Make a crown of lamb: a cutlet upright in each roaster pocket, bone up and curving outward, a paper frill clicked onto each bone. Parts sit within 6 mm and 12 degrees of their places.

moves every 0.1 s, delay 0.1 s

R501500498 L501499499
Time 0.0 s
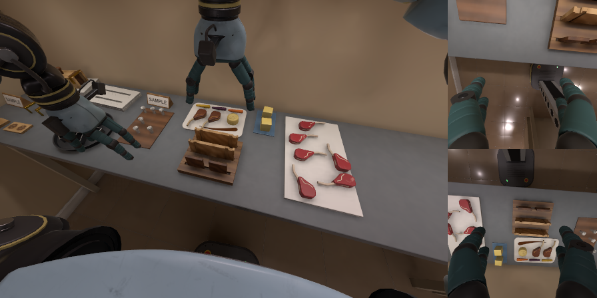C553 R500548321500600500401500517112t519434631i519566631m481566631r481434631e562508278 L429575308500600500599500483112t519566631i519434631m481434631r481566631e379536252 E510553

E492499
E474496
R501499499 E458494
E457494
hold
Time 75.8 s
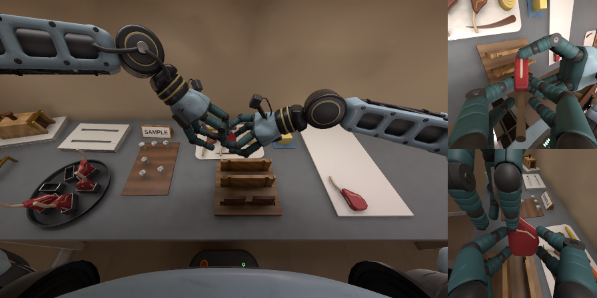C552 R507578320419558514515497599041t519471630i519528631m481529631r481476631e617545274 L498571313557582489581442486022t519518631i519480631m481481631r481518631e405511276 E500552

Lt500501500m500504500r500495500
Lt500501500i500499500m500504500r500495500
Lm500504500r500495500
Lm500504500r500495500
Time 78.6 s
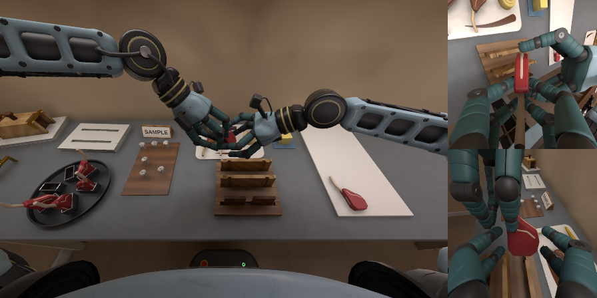C552 R507578320419558514515497599060t519462631i519538631m481538631r481462631e618545274 L499572313557582489580442486016t519515630i519482631m481493630r481504631e406511276 E500552

R511493497499501500500 L475494502498497501500
R519490495498501499500 L460493503493491503500
R527491494496503498500 L449495502486481506500e475507479
R532494493493505496500 L443498500478470509500
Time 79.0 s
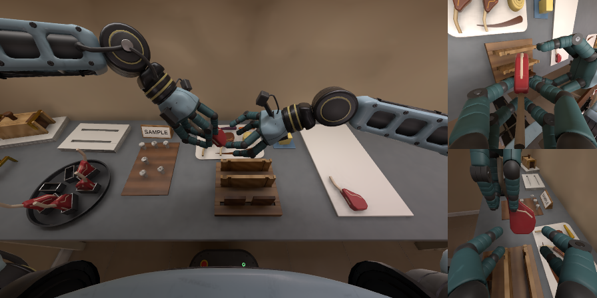C552 R510577319420558514515498599059t519462631i519538631m481538631r481462631e619546271 L492570314556582489581443491016t519515630i519482631m481493630r481504631e401513273 E500552

R538500493489508493500 L440501497472460512500
R544505492485510491500 L439502496469454514500
R550509491483513489500 L438503496468451515500
R554510489482515488500 L437503496468449516500
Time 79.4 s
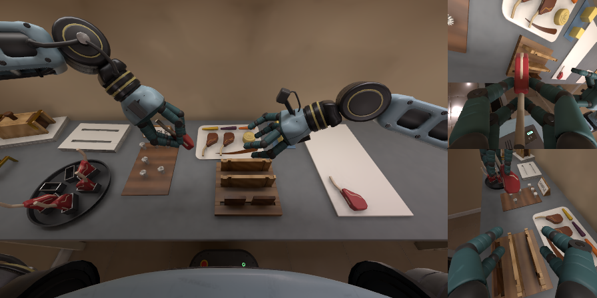C552 R524577317426565513525509596059t519462631i519538631m481538631r481462631e624546263 L470570314552585487579459546016t519515630i519482631m481493630r481504631e394514263 E500552

R556511488482516487500 L437504495468449517500
R556511488482517487500 L436503495469448518500
R556512487482518487500 L436504495471448518500
R556512487483518486500 L436503496472447519500
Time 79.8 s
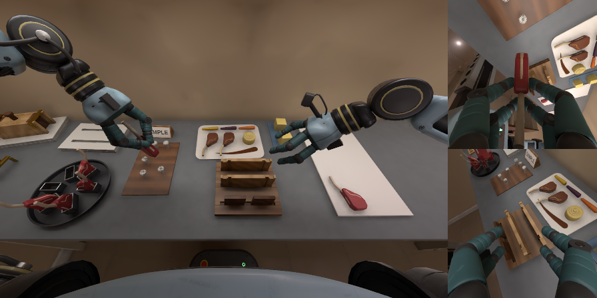C552 R543581314438577512544523587059t519462631i519538631m481538631r481462631e628548252 L449572312545588484540497592016t519515630i519482631m481493630r481504631e390513254 E500552

R556512486484519486500 L436504495473447519500
R555511486485520485500 L436503495474446520500
R555511485486520486500 L436503495475446520500e509487492
R555512484487521485500 L436503495476445521500e505493495
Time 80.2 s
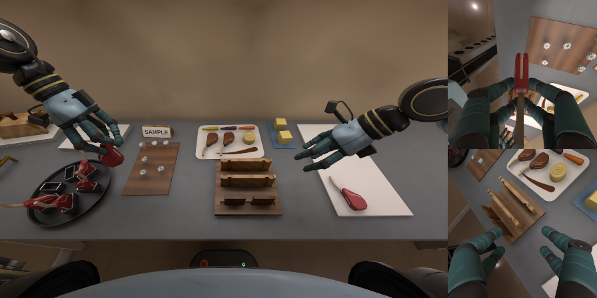C552 R562585310452588509566529570059t519462631i519538631m481538631r481462631e630551243 L427573311537591481478529593016t519515630i519482631m481493630r481504631e391509248 E500552

R555512484488521485500 L436503496478445521500e501498498
R554512483488522485500e500509480 L436503496479444521500e501499501
R554512483489522485500 L436504496480444521500e502498503
R554512482490522485500 L436504495481444522500e500501506
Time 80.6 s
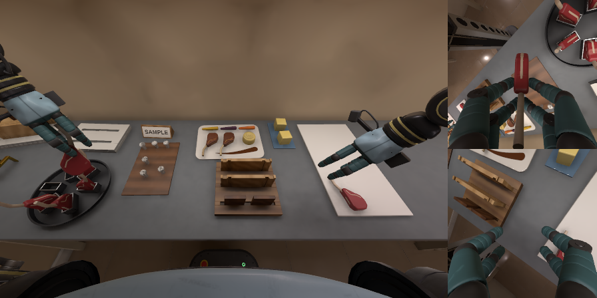C552 R581589305469595506585525547059t519462631i519538631m481538631r481462631e630553235 L406575310530593479422537551016t519515630i519482631m481493630r481504631e392508247 E500552

R553512481492522485500 L436504495483444522500e502501509
R553512481493522484500 L436503495484444523500t500491497i500516494e502502511
R549514481494521485500 L436503495485443523500e501503514
R544517483495519486500 L436503495486443524500e502503518
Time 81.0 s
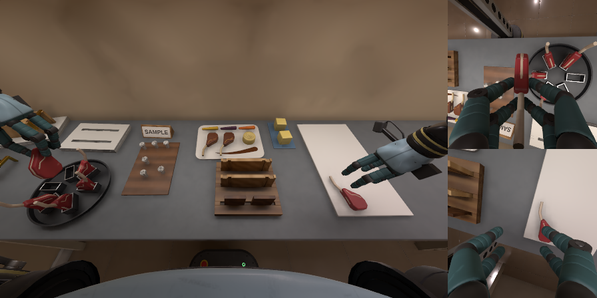C552 R599593299486599503597513522059t519463631i519538631m481538631r481462631e629556227 L384576309522595476403519486016t519515630i519483631m481493630r481504631e392508249 E500552

R536523486496516489500 L436504495488443524500
R526531489498512491500 L436504495489443524500
R517535493499508494500 L437503496490443524500
R509537495 L437503496491443524500
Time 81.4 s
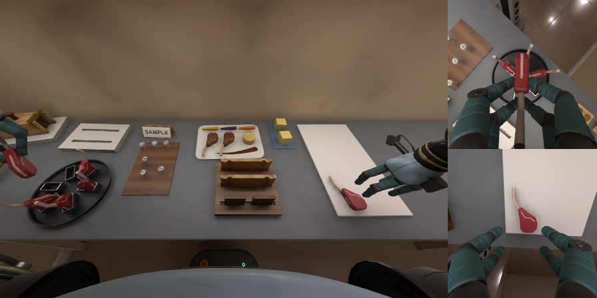C552 R611602295498600500600502504059t519463631i519538631m481538631r481462631e628557221 L363578307514595474432490428016t519515630i519483631m481493630r481504631e392510255 E500552

R504531497 L442507496493448523500
R501524498 L450514496495456521500
R500514499 L464525497497468516500
L478539498498481510500
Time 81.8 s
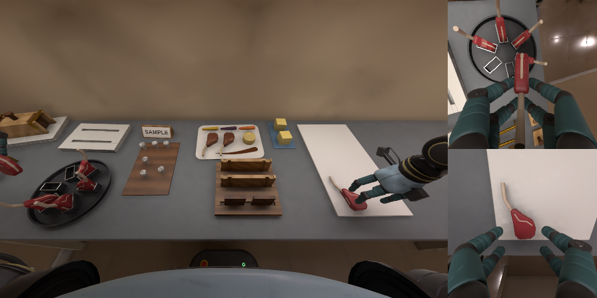C552 R612612294500600500600500502059t519463631i519538631m481538631r481462631e628557219 L344581306507596471487472405016t519515630i519483631m481493630r481504631e392517265 E500552

L489548499500490505500
L496552499
L499546499
L501534499
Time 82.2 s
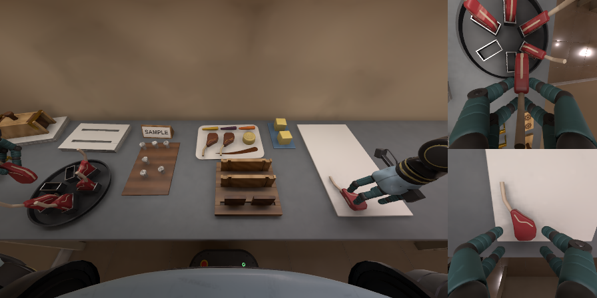C552 R612613294500600500600500502059t519463631i519538631m481538631r481462631e628557219 L340597306505595471501471404016t519515630i519483631m481493630r481504631e390525269 E500552

L501520499
L501509499
hold
hold
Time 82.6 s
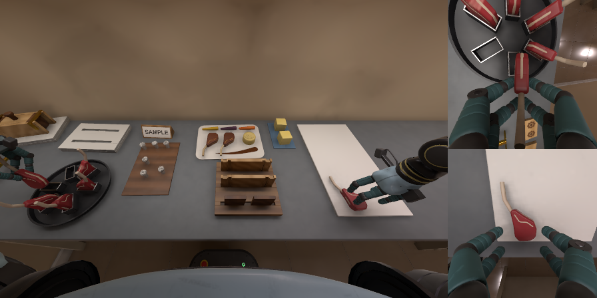C552 R612613294500600500600500502059t519463631i519538631m481538631r481462631e628557219 L340604306504596471501471404016t519515630i519483631m481493630r481504631e389528270 E500552

hold
R501503499500499500500 L499505499500501500500
R502506498500497500500 L498511500
R503511497500496500500 L498514501
R503514497500495500500e499504500 L499512503
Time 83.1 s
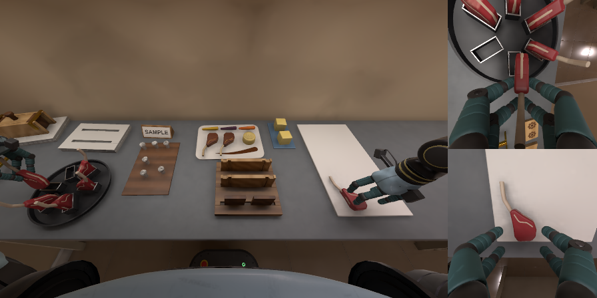C552 R612614294500600500600500503059t519463631i519538631m481538631r481462631e628557219 L340606306504596471500471404016t519515630i519483631m481493630r481504631e389529270 E500552

R502515497e500502499 L500509504500500501500
R502514498e500501500 L501507505
R501515498500499500500e500501503 L501506505
R500515499 L501504505500500500500
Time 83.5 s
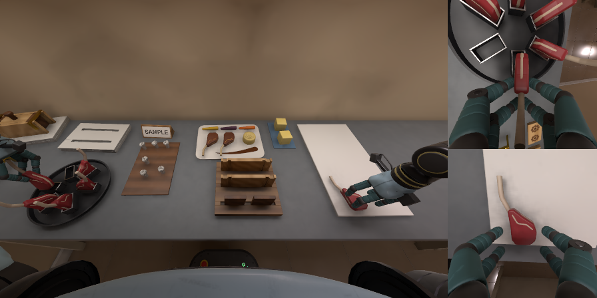C552 R613618293500600500600500507059t519463631i519538631m481538631r481462631e628557218 L340609307504596471500471404016t519515630i519483631m481493630r481504631e389532272 E500552

R500516499 L500503505
R500514499 L500502503
R500510499 L500502501502500500500
R500507499 L500502498504500500500
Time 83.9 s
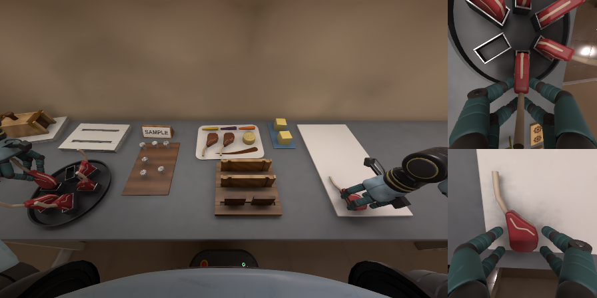C552 R613624293500600500600500508059t519463631i519538631m481538631r481462631e628557219 L340612309503595470500470404016t519515630i519483631m481493630r481504631e390535274 E500552

R501503499 L500503494510500500500
L500504491515500500500
L500506488518500500500
L501508487517500500500
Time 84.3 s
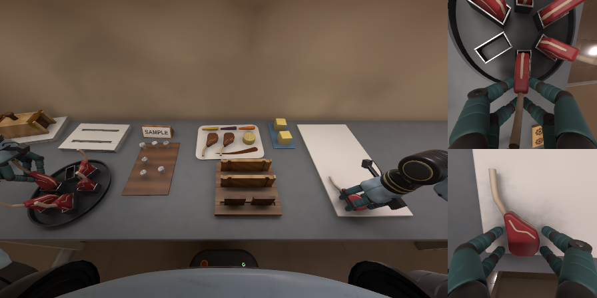C552 R613626293500600500600500508059t519463631i519538631m481538631r481462631e628557219 L339613308503598479500479402016t519515630i519483631m481493630r481504631e387531269 E500552

L501510489515500500500
L501510492511500500500
L501507495507500500500
R500500499
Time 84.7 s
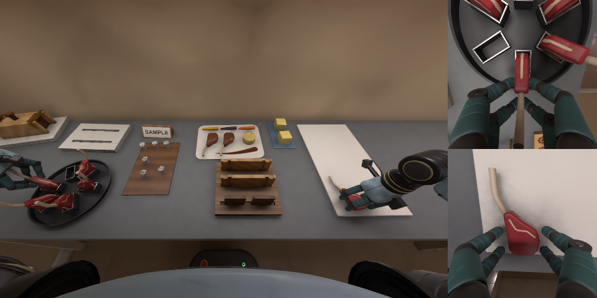C552 R613626293500600500600500508059t519463631i519538631m481538631r481462631e628557220 L339616305503600497500497400016t519515630i519483631m481493630r481504631e384525258 E500552

hold
hold
hold
Rt500505500i500495500m500495500r500505500 Lt500496498i500508497m500508496r500492496
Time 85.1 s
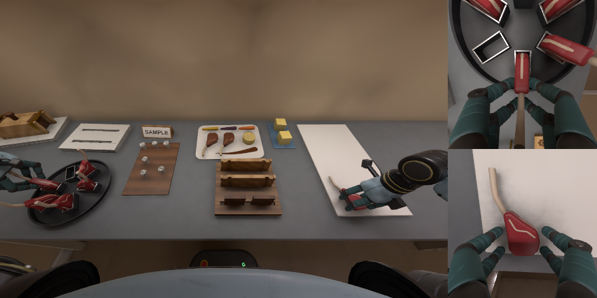C552 R613626293500600500600500508059t519463631i519538631m481538631r481462631e628557220 L339617305503600500500500400016t519515630i519483631m481493630r481504631e384525256 E500552

Lt500499500i500499500m500500499r500499500
Rt500505500i500495500m500495500r500505500 L500502498t500502500i500498500m500498500r500502500
Rt500505500i500495500m500495500r500505500 Lt500504500i500496500m500496500r500504500
Rt500505500i500495500m500495500r500505500 Lt500511500i500490500m500486500r500516500
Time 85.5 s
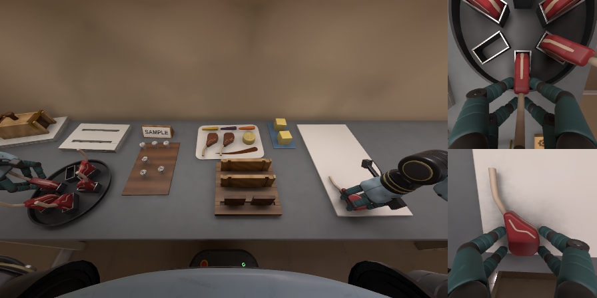C552 R613626293500600500600500508049t519468631i519533631m481533631r481467631e628557220 L340617305503600500500500400020t519517631i519481631m481490631r481505631e384525256 E500552

Rt500505500i500495500m500495500r500505500 Lt500515500i500485500m500482500r500523500
Rt500499500i500499500m500501500r500505500 Lt500508500i500491500
Rm500501500r500506500 Li500498500m500491500
Rr500506500
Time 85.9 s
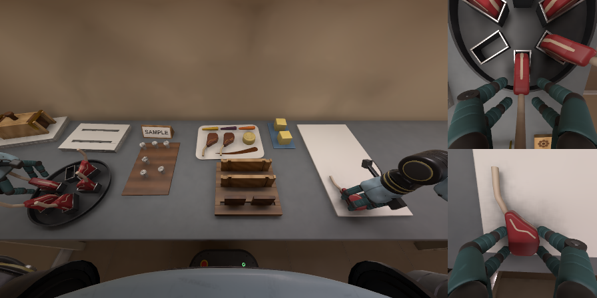C552 R613626293500600500600500508045t519469631i519531631m481531631r481472631e628557219 L340617305503600500500500400044t519529631i519469631m481474631r481526631e384525256 E500552

Rr500506500
Rt500503499i500495499m500495499r500505498
Rt500507499i500489498m500489498r500509497
Rt500509499i500485497m500485497r500513496
Rt500508499r500513496 L501499499
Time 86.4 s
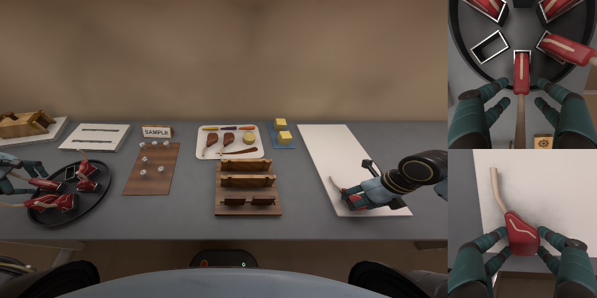C552 R613626293500600500600500508043t519471630i519530631m481530631r481476631e628557219 L340617305503600500500500400042t519529631i519471631m481472631r481529631e384525256 E500552

hold
R500499499 L501498499
R500496499 L500493499
R501493499 L500486499
R501485499 L500471499
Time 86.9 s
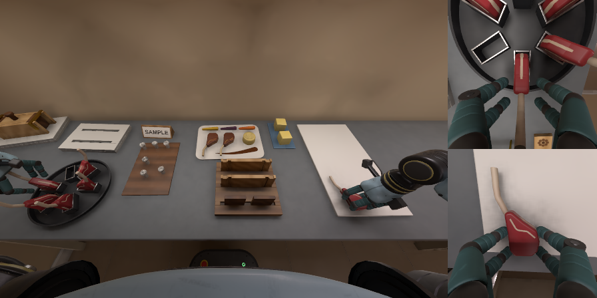C552 R613625293500600500600500508041t519471631i519529631m481529631r481477631e628557219 L340616305503600500500500400042t519529631i519471631m481472631r481529631e384525256 E500552

R501475499 L501452499
R499463499 L502443499500501500500
R498451500500499501500 L504446499500504499500
R493446502500497502500e502502504 L512459500500512498500
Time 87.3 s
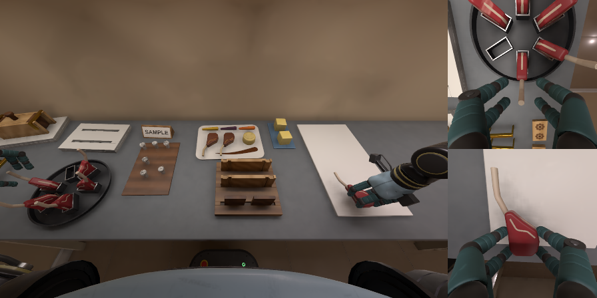C552 R613616293500600500600500508041t519471631i519529631m481529631r481477631e628557218 L340601305503600500500500400042t519529631i519471631m481472631r481529631e386518253 E500552

R486445505501494504500e503501510 L525472501500524497500
R475452509501490507500e504501519 L539480502501538495500
R465460513502485510500 L552481502502550493500
R456470516504481513500 L560481503504558492500
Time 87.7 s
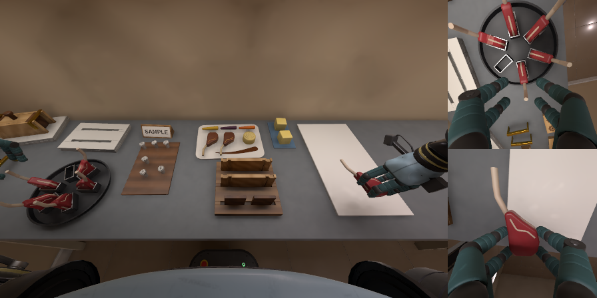C552 R608598295495600501599505515041t519471631i519529631m481529631r481477631e628557221 L349591306506600499470501405042t519529631i519471631m481472631r481529631e390512249 E500552

R450479517505479515500 L564481503505562492500
R445484518507478516500 L565481503507563491500
R443486518508478516500 L565480504508563491500
R443487518509478516500 L565480504509563490500
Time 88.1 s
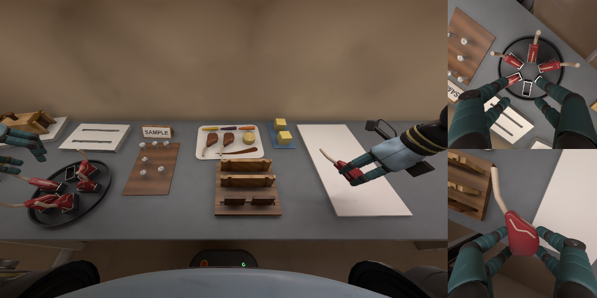C552 R590592301479598504590518539041t519471631i519529631m481529631r481477631e630555229 L370585307514599498416511447042t519529631i519471631m481472631r481529631e390508242 E500552

R442487517510478516500 L565480504510562490500
R442487516512478516500 L565481503512562489500
R442487515513478515500 L565481503513562489500
R442487514514479515500 L565481504515562489500
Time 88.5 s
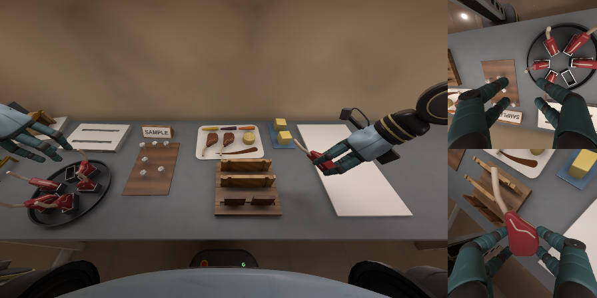C552 R573588307463593506576526560041t519471631i519529631m481529631r481477631e630552238 L389579308521598496403522508042t519529631i519471631m481472631r481529631e389510236 E500552

R441487514515480515500 L565480504516561489500
R441487514516481516500 L565481504517560488500
R441487513516481515500 L565481503518560488500
R441487512517482515500 L565480503520560488500
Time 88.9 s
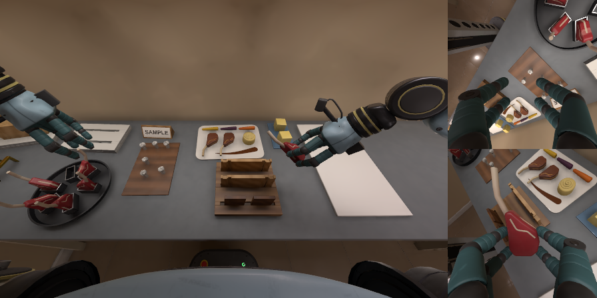C552 R551583312445583510552525582041t519471631i519529631m481529631r481477631e629549247 L413572310530595495442523578042t519529631i519471631m481472631r481529631e385516237 E500552

R440487511518482515500 L565480503521559487500
R440488511519483515500e490492531 L565480503523559487500
R441488510519484514500 L565480504524558486500
R446489509519487513500 L566480504525558486500
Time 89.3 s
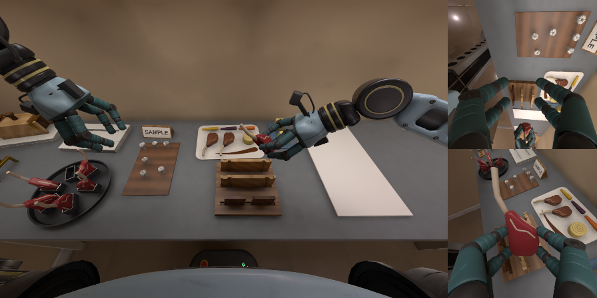C552 R530578316430570512530514594041t519471631i519529631m481529631r481477631e626547258 L435565312538592493509504600042t519529631i519471631m481472631r481529631e384518244 E500552

R452491507516489511500 L566480503526557486500
R459497505513492509500 L566481503527556486500
R465503505509494506500 L566481503529555486500
R471508504 L565481504530554485500
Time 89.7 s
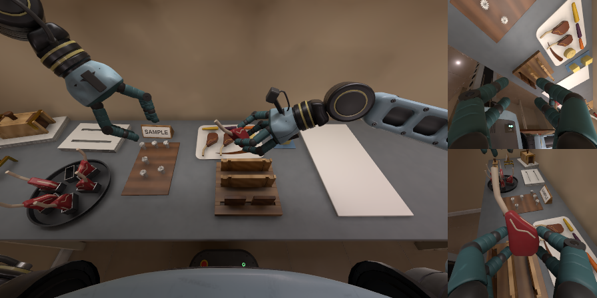C552 R514575319421560513517500599041t519471631i519529631m481529631r481477631e622545268 L457559313545589492566473569042t519529631i519471631m481472631r481529631e389515253 E500552

R478509503503499502500 L564481504530553485500
R486508501 L559483503528548486500
L550487502524539488500
L538494500517527491500
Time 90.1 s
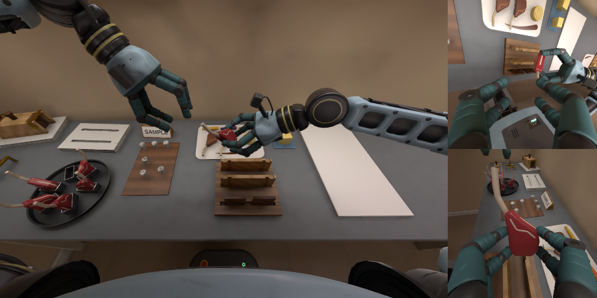C552 R507578320420558514515497599041t519471631i519529631m481529631r481477631e618545274 L478553315553584490585448508042t519529631i519471631m481472631r481529631e396511263 E500552

L526504499510515494500
L516508498
L508507498502502498500
L503503499
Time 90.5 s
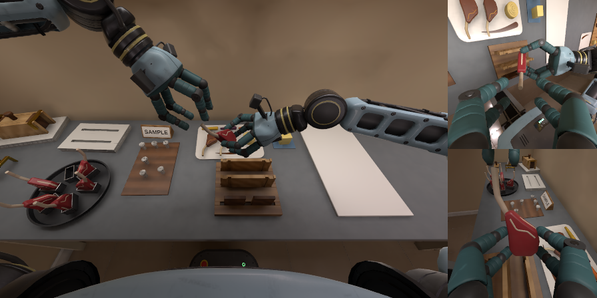C552 R507578320419557514515497599041t519471631i519529631m481529631r481477631e618545274 L487554315556582490581443486042t519529631i519471631m481472631r481529631e399511268 E500552

hold
hold
hold
L505510498t500496500i500505500m500504500r500495500
L511521497
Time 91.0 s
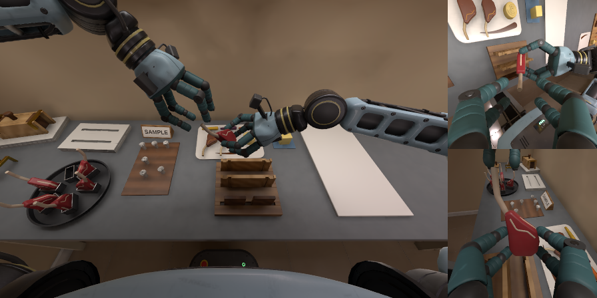C552 R507578320419557514515497599041t519471631i519529631m481529631r481477631e618545274 L487554315556582490581443486041t519529631i519471631m481472631r481529631e399511269 E500552

Rr500511497 L521535495499500500500t500496500i500505500m500504500r500495500
L527543494t500496500i500505500m500504500r500495500
L526540494t500496500i500505500m500504500r500495500
L521531494t500496500i500505500m500504500r500495500
